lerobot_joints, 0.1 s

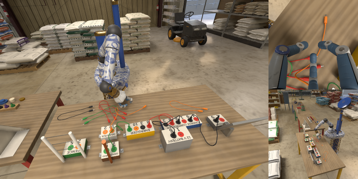R joints -32 44 -35 113 58 68 -47, 411 147 107, -30 47 -83, 95 17 -25, 28, tips 0 -22 147, 19 11 147, -19 11 146. Torso joints 581. Base. Camera 1080 132 714, -80 8 -60, 15 99 -6
{"j1.pos": -31.7, "j2.pos": 44.3, "j3.pos": -34.7, "j4.pos": 112.6, "j5.pos": 57.9, "j6.pos": 68.0, "j7.pos": -47.1, "grip.pos": 20, "thumb_x.pos": 0.0, "thumb_y.pos": -22.1, "thumb_z.pos": 146.6, "index_x.pos": 18.8, "index_y.pos": 10.7, "index_z.pos": 146.6, "middle_x.pos": -19.2, "middle_y.pos": 11.3, "middle_z.pos": 146.5, "t1.pos": 580.6, "forward.pos": 0.0, "left.pos": 0.0, "turn_left.pos": 0.0}

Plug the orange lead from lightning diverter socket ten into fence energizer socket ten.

{"j1.pos": -32.5, "j2.pos": 47.1, "j3.pos": -34.3, "j4.pos": 113.5, "j5.pos": 62.8, "j6.pos": 72.2, "j7.pos": -31.8, "grip.pos": 20, "thumb_x.pos": 0.0, "thumb_y.pos": -22.7, "thumb_z.pos": 146.7, "index_x.pos": 18.7, "index_y.pos": 10.6, "index_z.pos": 146.7, "middle_x.pos": -19.9, "middle_y.pos": 12.0, "middle_z.pos": 146.4, "t1.pos": 580.7, "forward.pos": 0.1, "left.pos": 0.0, "turn_left.pos": 0.0}
